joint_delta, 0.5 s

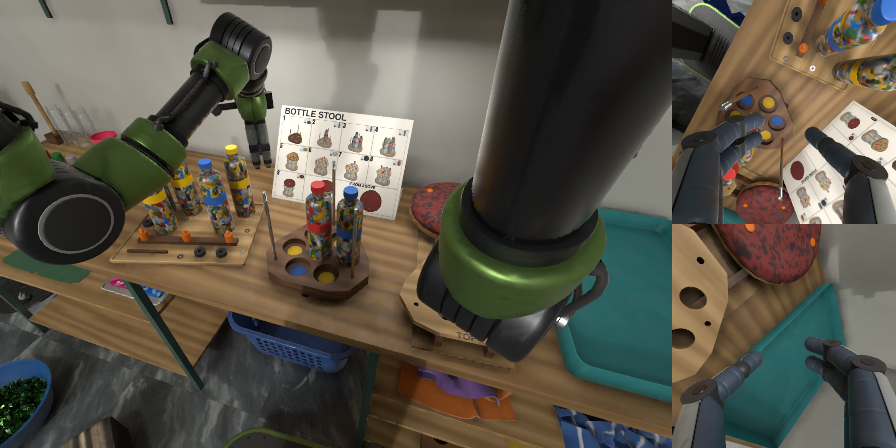R joints 30 9 94 0 -107 -1, 530 -483 217, 52 -30 -80, 69 -40 60, 45, tips 0 -32 146, 12 30 147, -12 30 147. L joints -17 6 110 -27 -87 -139, 529 132 283, 0 -1 -100, 87 49 -1, 46, tips 0 32 145, 12 -31 146, -12 -31 146. Torso joints 816. Base. Camera -35 -180 604, 74 18 -64, 24 -97 0

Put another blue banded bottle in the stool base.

R500500500500500500501t500500500i500500500m500500500 L669515478496508497501t500500500i500500500m500500500 B500500500
